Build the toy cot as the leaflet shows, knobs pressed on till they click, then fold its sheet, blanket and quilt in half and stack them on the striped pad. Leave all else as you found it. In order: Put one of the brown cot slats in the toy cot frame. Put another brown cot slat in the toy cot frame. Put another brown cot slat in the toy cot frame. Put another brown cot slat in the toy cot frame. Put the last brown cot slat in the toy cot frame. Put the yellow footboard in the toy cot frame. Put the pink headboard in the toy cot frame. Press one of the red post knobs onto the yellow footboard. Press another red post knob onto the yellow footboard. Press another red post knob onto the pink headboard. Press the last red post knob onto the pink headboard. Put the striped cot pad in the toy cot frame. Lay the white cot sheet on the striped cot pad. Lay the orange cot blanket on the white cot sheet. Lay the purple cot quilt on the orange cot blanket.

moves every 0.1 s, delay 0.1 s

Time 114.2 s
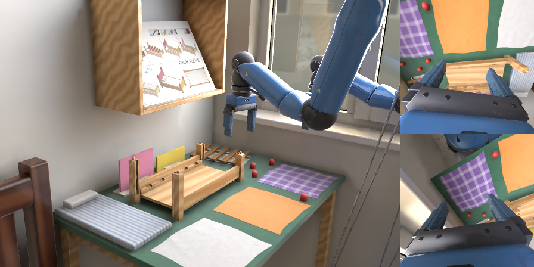C517 R611606628500600500421500438094e672568580 L536600583500600500421500438094e583566524

hold
B500499503
B501498509
B503496519
B505495528
B506493537
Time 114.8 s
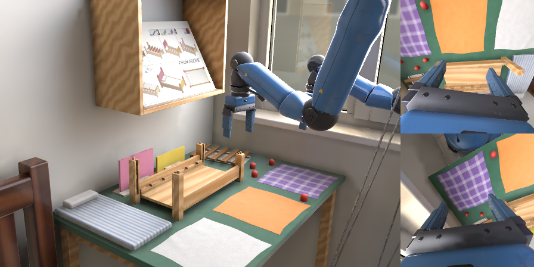C517 R606606627500600500425500434094e669568583 L533600578500600500425500434094e584566522

B507491545
B508489553
B510488559
B511487565
B511487571
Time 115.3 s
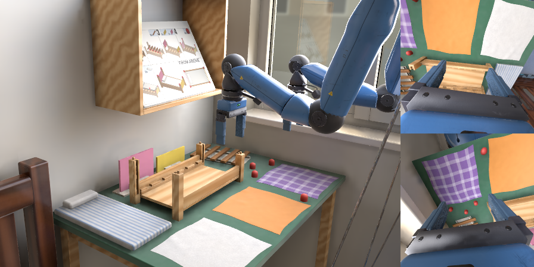C517 R586606623500600500441500420094e657568593 L525600559500600500441500420094e587566515

B512486575
B513485576
B513485578
B512485579
B512485578
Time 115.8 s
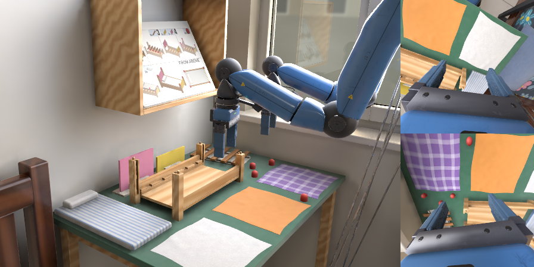C517 R560606609500600500467500406094e637568601 L521600530500600500467500406094e593566506

B512486576
B512486573
B511487569
B510488564
B509489557
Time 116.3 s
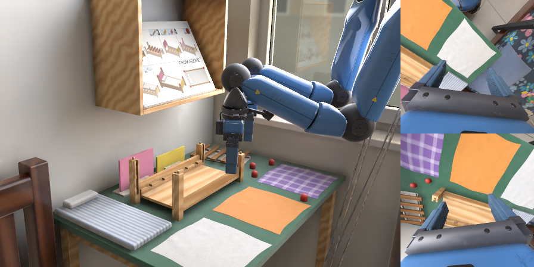C517 R541606589500600500494500400094e617568603 L525600503500600500494500400094e601566499

B508490550
B507492543
B505493534
B504495525
B503497516
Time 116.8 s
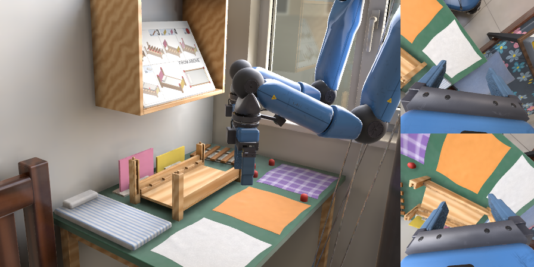C517 R533606576500600500510500401094e606568602 L531600488500600500510500401094e606566497

B501498507
hold
hold
hold
hold
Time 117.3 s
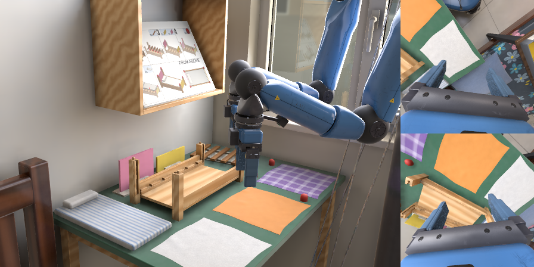C517 R533606576500600500511500401094e605568602 L531600488500600500511500401094e607566497

hold
R498500503500502500460
R496501508500504501460
R494501513501506502460
R493502516501508502460
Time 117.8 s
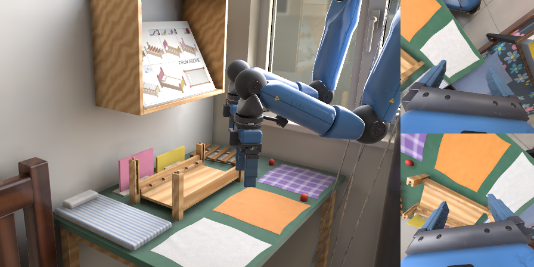C517 R530606580498600501503501400070e605568602 L531600488500600500511500401094e607566497

R491502519501510502465
R489503522501511503500
R488503524501512503500
R489503524501512503500
R488502524501512503500
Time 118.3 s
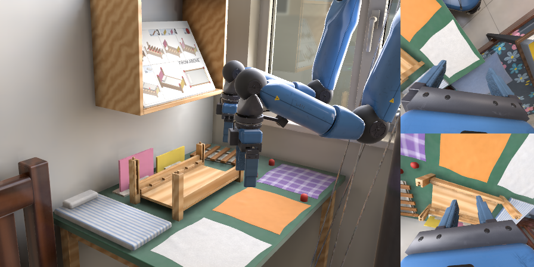C517 R525608591494600503483501401042e605568604 L531600488500600500511500401094e607566497

R489502524501512503500
R489503524501512503500
R489503524501512503500
R488502524501512503500
R489503523501512503500
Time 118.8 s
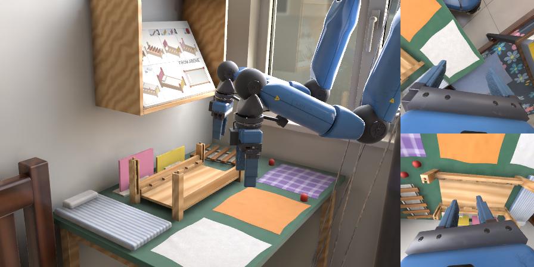C517 R517610606489599506459501409042e602568606 L531600488500600500511500401094e607566497

R489502521501511503500
R491502519501510503500
R492501516501508502500
R494501513501507501500
R496501510501505501500
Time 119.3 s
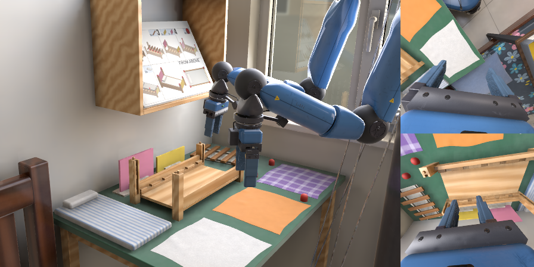C517 R512611614487599509445500417042e599567607 L531600488500600500511500401094e607566497

R497500506501503501500
R498500503500502501500
R500500501
hold
hold
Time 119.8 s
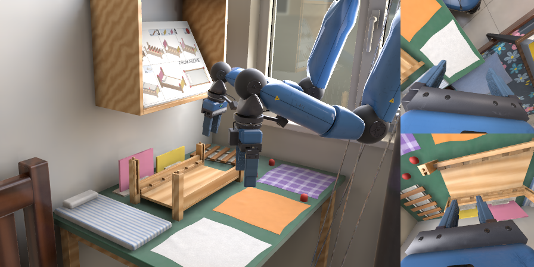C517 R512611616486599510442500418042e599567608 L531600488500600500511500401094e607566497

R503499503500502500500
R506499508500504500500
R509499512500506500500
R511499516500509500500
R514498520500511500500
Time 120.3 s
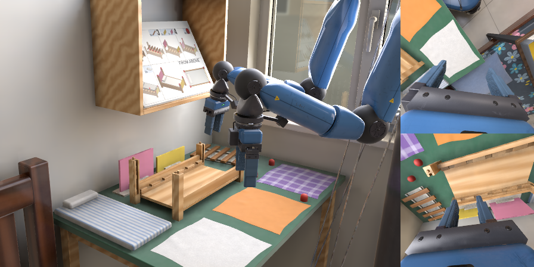C517 R516611622487599511433500426042e601568608 L531600488500600500511500401094e607566497

R516498523501513500500
R517498523501513500500
R518498523500513500500
R517498524500514500500
R517498524500514500500
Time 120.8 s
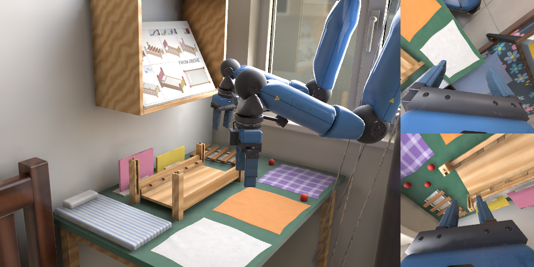C517 R524610634490598514417500444042e606569610 L531600488500600500511500401094e607566497

R517498524501513500500
R517498524501513500500
R517498523500513500500
R517498523500513499500
R516497522500514500500
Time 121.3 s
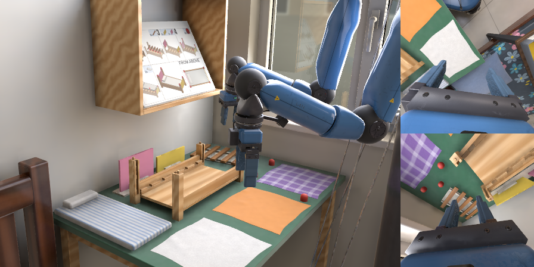C517 R534609649494599516405500469042e610569611 L531600488500600500511500401094e607566497

R514497521499514500500
R512498519498513500500
R510498518498513500500
R510498517497513500500
R510497517497513500500
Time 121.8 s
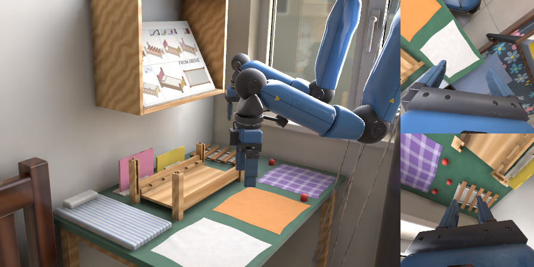C517 R539608659498599513400499492042e609569613 L531600488500600500511500401094e607566497

R510497518497513500500
R510497517497513500500
R510497517497513500500
R509497517497512501500
R509497517497512501500
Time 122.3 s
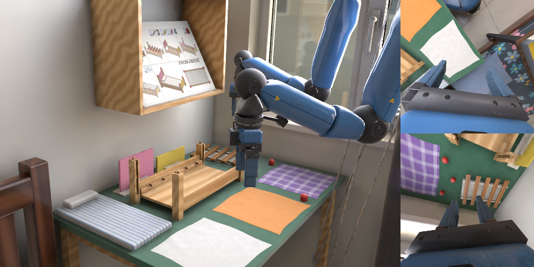C517 R545606669499600506402498519042e606568618 L531600488500600500511500401094e607566497

R510498517497513500500
R509498516497512500500
R507498514498511500500
R506498511498509500500
R505498509498506500500
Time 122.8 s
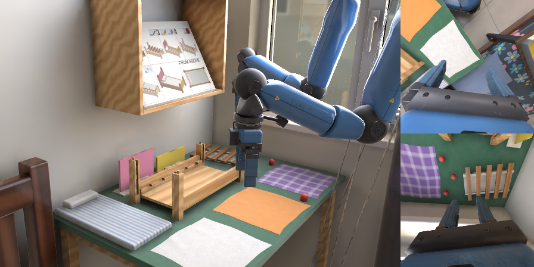C517 R549605677500600502407499538042e604567622 L531600488500600500511500401094e607566497

R504498507499505500500
R503499504500504500500
hold
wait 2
R500501500 L500501500
R500505500e500505501 L500505500e500506500
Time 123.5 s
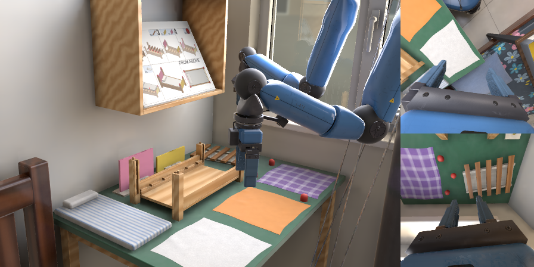C517 R550605679500600501410500543042e604567623 L531600488500600500511500401094e607566497

R500511500e500512501 L501511500e500512500
R500516500e500518501 L501516500e500518500
R500521500e500520500 L500521500e500520500
R500526500e501521499 L500526500e501521500
R500525500e501520500 L500525500e501521500
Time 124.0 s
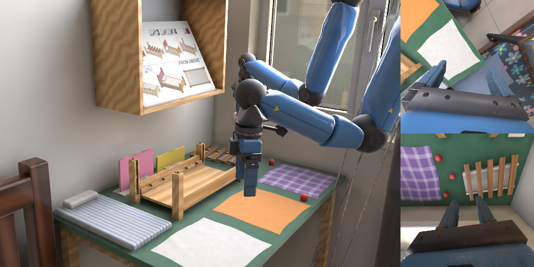C517 R550614679500600501410500543042e604576623 L531609488500600500511500401094e607576497

R501521500e500520500 L500521500e500520500
R501519500e500520500 L500518500e500520500
R500520500e500520500 L500519500e500520500
R500518500e500520501 L500518500e499520500
R500518500e500520501 L500519500e499520500
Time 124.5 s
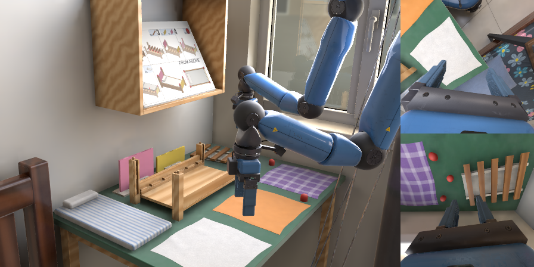C517 R550627679500600501410500543042e604588623 L531623488500600500511500401094e607587497

R500519500e500520501 L500520500e500520500
R500520500e500520500 L500520500e500520500
R500521500e500520500 L500520500e500520500
R500520500e500520500 L500519500e500520500
R500518500e500520501 L500519500e500520500
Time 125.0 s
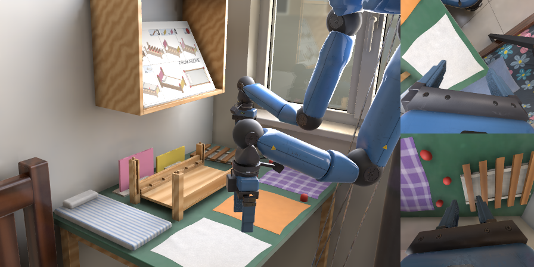C517 R550637679500600501410500543042e604599623 L531633488500600500511500401094e607598497

R500519500e500520500 L500520500e500520500
R501520500e500520500 L500520500e500520500
R501518500e500520501 L500517500e499520500
R500512500e499519502 L500511500e498518500
R500506500e499511501 L500506500e499511500
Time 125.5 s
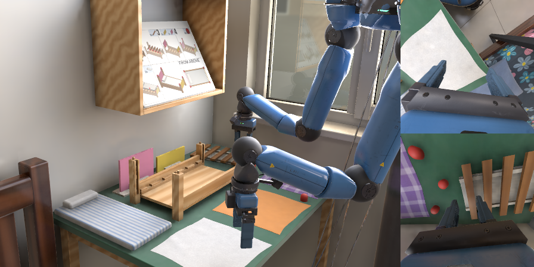C517 R550648679500600501410500543042e604610624 L531643488500600500511500401094e607609497

R500501500
hold
L501500500
hold
hold
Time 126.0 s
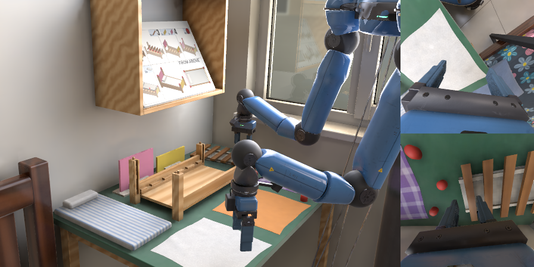C517 R550648679500600501410500543042e604611624 L531644488500600500511500401094e607610497

hold
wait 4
R500502500
R499505501499500500500
R498508501
R497511502500501500500
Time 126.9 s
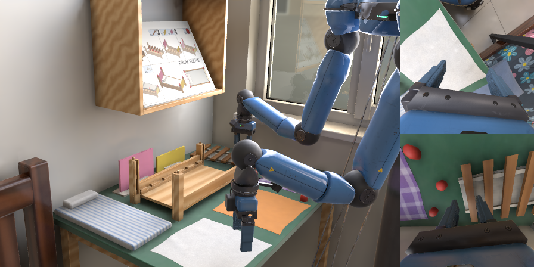C517 R550650679500600500410500543042e604611624 L531644488500600500511500401094e607610497

R497513502500501501500
R497515502
R498514501500501500500
R499513501
R500511500
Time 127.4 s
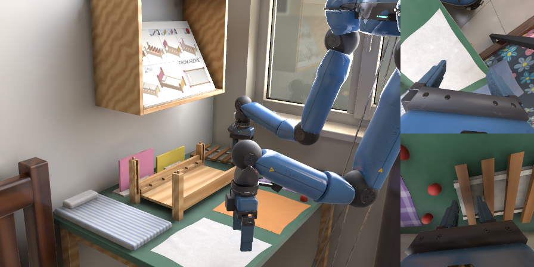C517 R548658680500600500411500545042e604610624 L531644488500600500511500401094e607610497

R500508500
R500506500
R500504500
R500502500
hold
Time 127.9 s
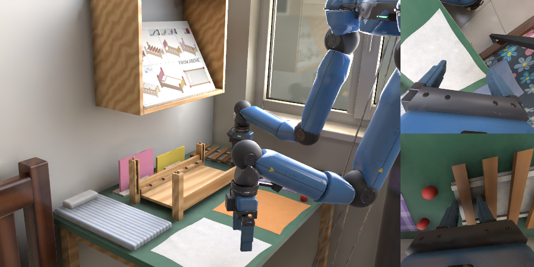C517 R548661680500600500411500545042e604611624 L531644488500600500511500401094e607610497

hold
R500500500500500500497
hold
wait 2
R500500500500500500497
hold
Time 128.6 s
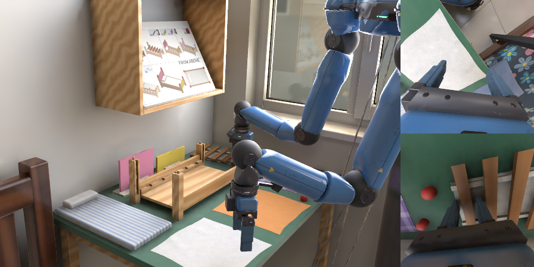C517 R548662680500600500411500545036e604611624 L531644488500600500511500401094e607610497

R500499500500500500497
hold
R501500500500500500497
hold
R500500500500500500497
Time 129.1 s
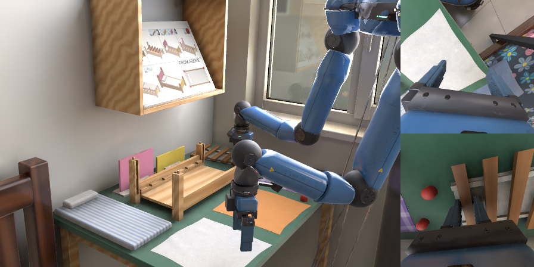C517 R548662680500600500411500545030e604611624 L531644488500600500511500401094e607610497

hold
R500500500500500500497
hold
R500500500500500500497
hold
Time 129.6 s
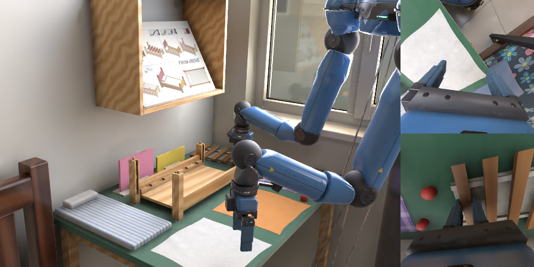C517 R548662680500600500411500545022e604611624 L531644488500600500511500401094e607610497

R500499499500500500497
hold
hold
hold
R500492501500500501500
R500484501501499502500
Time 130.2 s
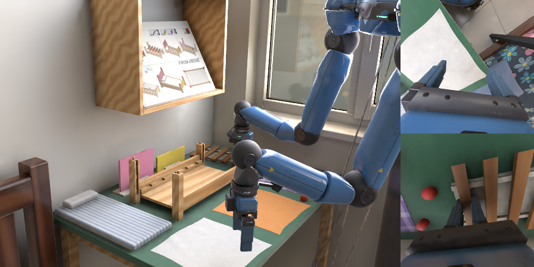C517 R548660680499600500411500545022e604611624 L531644488500600500511500401094e607610497

R499478499503497503500
R498474495504495503500
R496472492505490504500
R495471490506486504500
R494471489506485504500
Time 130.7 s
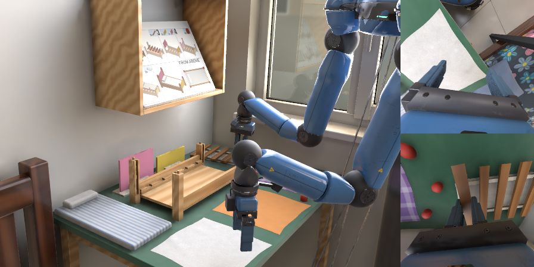C517 R546644676491599508404489527022e607612620 L531644488500600500511500401094e607610497

R493471488506485505500
R493472487506484505500
R493474487506484504500
R491478486505484502500
R488484483505484501500
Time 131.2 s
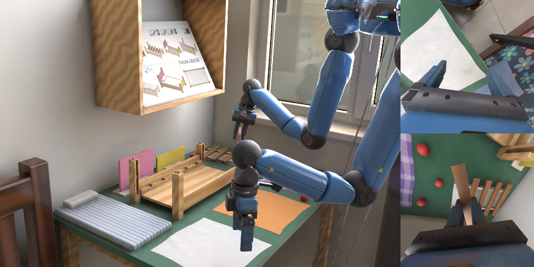C517 R542631670480597514402480498022e608612617 L531644488500600500511500401094e607610497

R486489481505484500500
R485493479504484498500
R484495479504483498500
R483495479504483498500
R483494479504484498500
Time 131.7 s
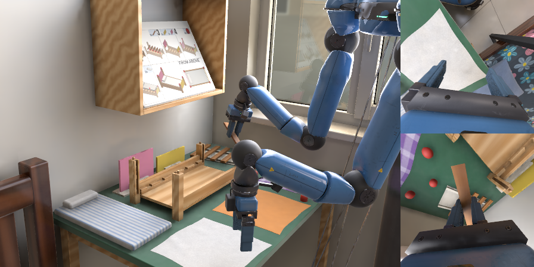C517 R533626657478596516408485463022e606612615 L531644488500600500511500401094e607610497

R483494478504484498500
R484495478504483498500
R484495478504483498500
R482497477503485497500
R480499474502486497500
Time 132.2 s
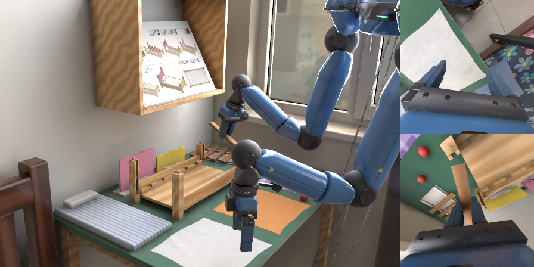C517 R524624644477596517424493436022e602611613 L531644488500600500511500401094e607610497

R477503469500488497500
R474506464499491496500
R472508462498493495500
R472509460498493495500
R472510460498493495500
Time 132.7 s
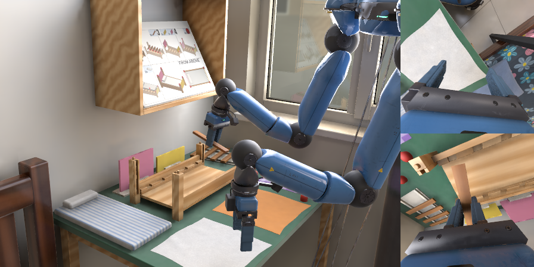C517 R511628625483598512434498425022e591609610 L531644488500600500511500401094e607610497

R472510460497493496500
R472510461497494496500
R472510461497496496500
R472510461497498496500
R472511461496499496500
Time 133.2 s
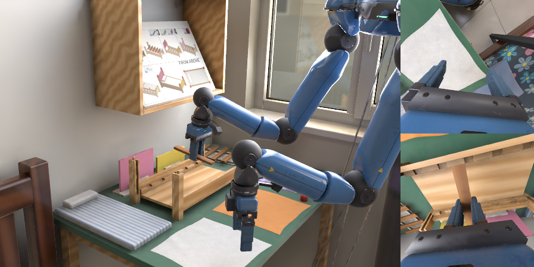C517 R496634602491599507441500419022e576602604 L531644488500600500511500401094e607610497

R472512461496500496500
R472512461496500496500
R474511464496500496500
R478510469497500497500
R482510475498500499500
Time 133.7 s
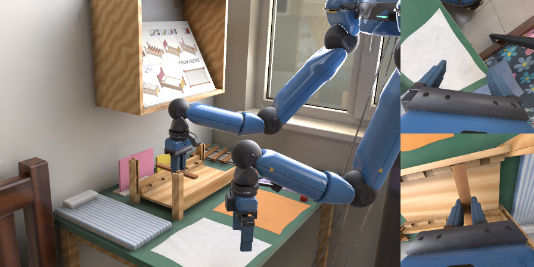C517 R482641581500600501442501419022e560590595 L531644488500600500511500401094e607610497

R486510481
R489509487
R492506492
R496503496
hold
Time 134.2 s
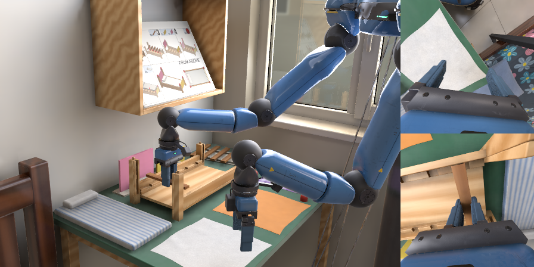C517 R477645574500600500442500419022e555584592 L531644488500600500511500401094e607610497

hold
hold
hold
R500501499
R500502499
R499503498
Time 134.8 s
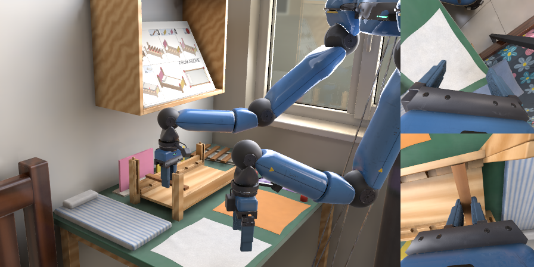C517 R477646574500600500442500419022e555584592 L531644488500600500511500401094e607610497

R499505498500500499500
R499507498
R499508499
R500508500
R501507500
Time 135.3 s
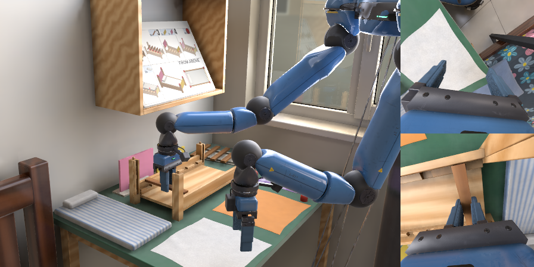C517 R476650573501600500442500419022e553582591 L531644488500600500511500401094e607610497

R500506500
R500505500
R500502500
R500502500
hold
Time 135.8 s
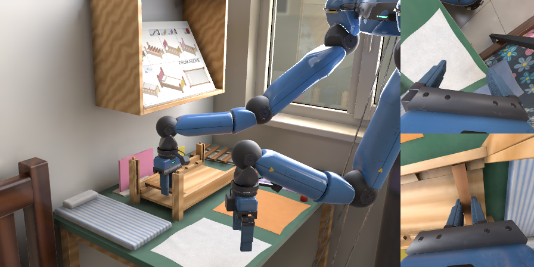C517 R476652573501600500442500419022e553581591 L531644488500600500511500401094e607610497

hold
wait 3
R501501500
R501503500
R500504500
R500504500
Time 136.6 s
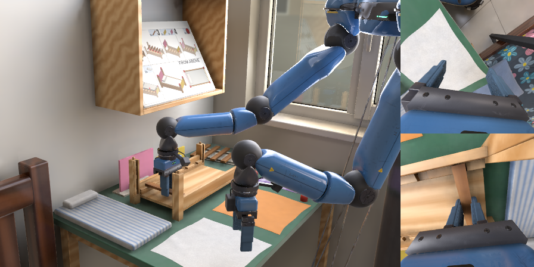C517 R476653573500600500442500419022e553581591 L531644488500600500511500401094e607610497

R500503500
R500503500
R500502500
R500499500
hold
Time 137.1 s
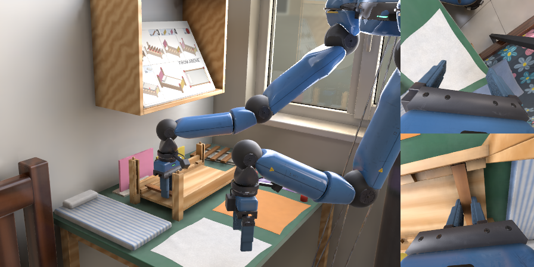C517 R476654573501600500442500419022e552581591 L531644488500600500511500401094e607610497

R500500500
hold
hold
hold
R500500500500500500521
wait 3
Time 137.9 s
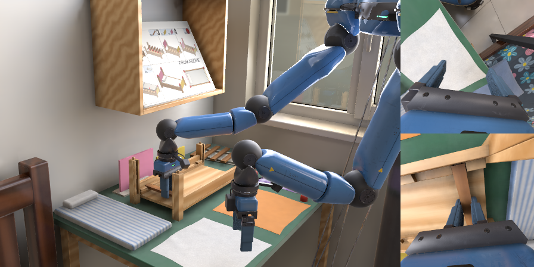C517 R476655573501600500442500419022e552581591 L531644488500600500511500401094e607610497

hold
hold
hold
hold
R501492500
R501484501
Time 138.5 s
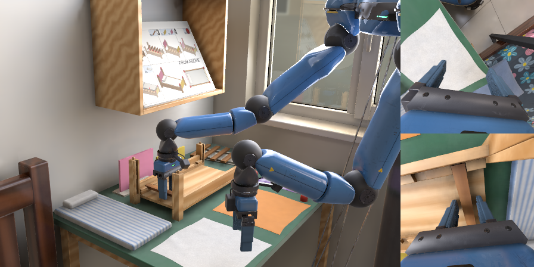C517 R476654573501600500442500419043e553581591 L531644488500600500511500401094e607610497

R502478503500501501500
R505474507
R514477517501502502500
R522482528503504503500
R526486534504505503500
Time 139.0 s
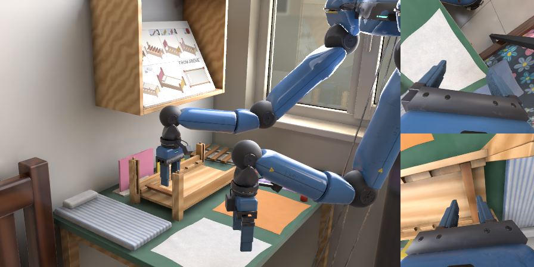C517 R480642579497600501440499420043e562591595 L531644488500600500511500401094e607610497

R527487536503505503500
R529488538503506503500
R529489538504506503500
R528490538503508504500
R528490538502510504500
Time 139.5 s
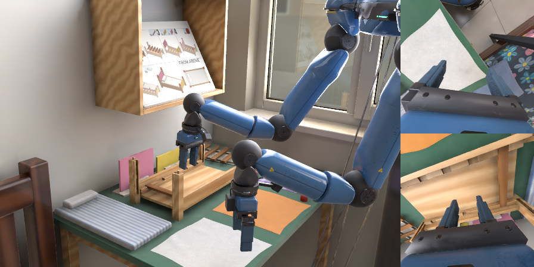C517 R495635599490599507431499427043e578603603 L531644488500600500511500401094e607610497

R528491538502512504500
R528493538501514505500
R528493538500515505500
R528493538500516505500
R528493538500516506500
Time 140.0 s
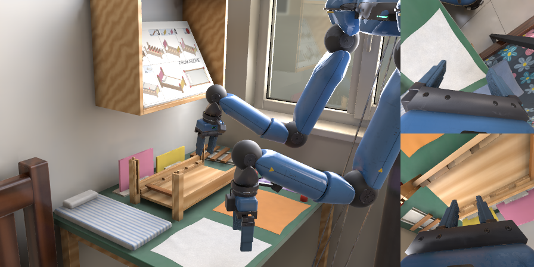C517 R511630623482598512414490450043e592609609 L531644488500600500511500401094e607610497

R528493538500516506500
R527494538500516505500
R525496537499515504500
R522500536498515502500
R520504535497516501500
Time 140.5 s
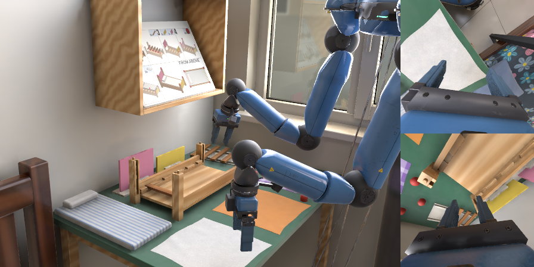C517 R524627642477596515405482475043e603612613 L531644488500600500511500401094e607610497

R518507533497516500500
R516509532496516499500
R516509532495516499500
R516509533495516499500
R516509532496515499500
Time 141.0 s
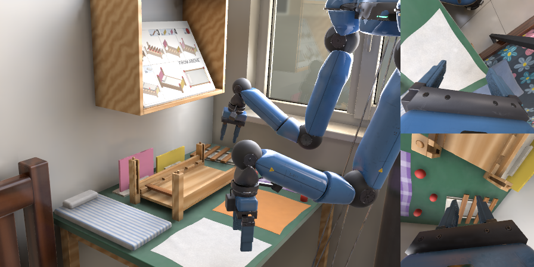C517 R533632661483598513402482506043e604612617 L531644488500600500511500401094e607610497

R516509532496515499500
R513512531495515498500
R510517529495514497500
R504525525495511496500
R498531522494509494500
